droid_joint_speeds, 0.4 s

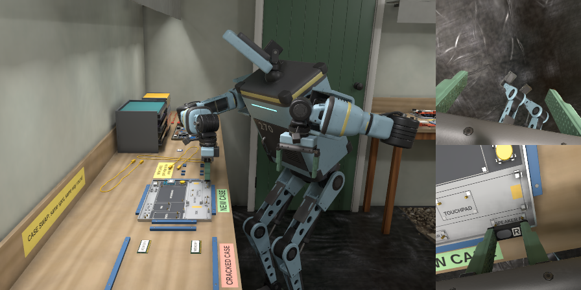R joints 107 6 -81 89 77 -97 112, 473 43 50, 0 0 -100, -51 -86 0, 35. L joints 137 90 -93 135 -80 100 -106, 334 389 153, 0 0 -100, 47 -88 0, 110. Torso joints 364. Base. Camera 1192 1278 591, -51 -82 -28, -85 52 1

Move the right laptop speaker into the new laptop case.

[-0.06, 0.01, -0.04, -0.02, -0.06, 0.05, -0.02, 0.71, 0.00, 0.00, 0.00, 0.00, 0.00, 0.00, 0.00, 0.00, 0.000, 0.000, 0.000, 0.000]
